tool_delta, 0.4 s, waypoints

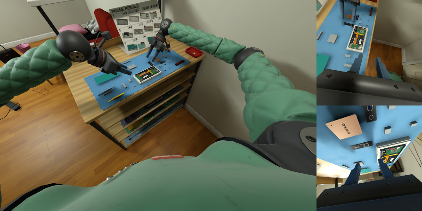R -57 438 694, -53 74 -42, 62 0 -78, 51. L -153 332 424, 53 74 42, 62 0 -78, 38. Base. Camera 506, 0 83 55, 100 0 0

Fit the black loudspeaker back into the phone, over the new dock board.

R528489508500486500500 L500500500500500500500 B500500500
